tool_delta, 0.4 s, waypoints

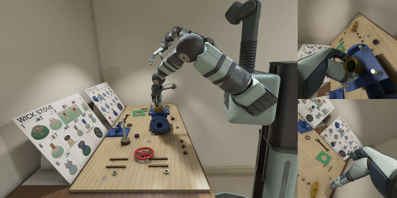R 64 17 1145, 1 100 1, -100 1 10, 81, tips 13 -10 103, 18 89 104, 3 90 105, -11 90 102. L 40 262 865, 2 100 -1, 20 -1 -98, 43, tips 14 -12 105, 20 -68 105, 6 -67 105, -8 -36 47. Base. Camera 417, -2 24 97, 100 6 0

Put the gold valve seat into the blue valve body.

R500500500 L500499512500500500485t502471492i499516497m500515496r500500500 B500500500
